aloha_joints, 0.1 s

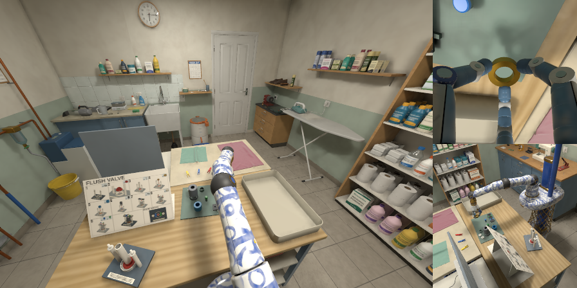R joints -6 71 -44 47 45 71 -8, 698 -115 906, 5 0 -100, 94 -33 5, 36, tips 0 -26 146, 22 13 146, -23 13 146. Torso joints 575. Base. Camera 28 125 1624, 83 -22 -51, -25 -97 0
[-0.098, 1.242, -0.774, 0.816, 0.778, 1.246, -0.132, 0.25, 0.000, -0.026, 0.146, 0.022, 0.013, 0.146, -0.023, 0.013, 0.146, 0.575, 0.000, 0.000, 0.000]

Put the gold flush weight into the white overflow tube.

[-0.100, 1.241, -0.775, 0.817, 0.777, 1.246, -0.130, 0.15, 0.000, -0.011, 0.140, 0.002, 0.001, 0.136, -0.004, 0.002, 0.137, 0.575, 0.000, 0.025, 0.000]
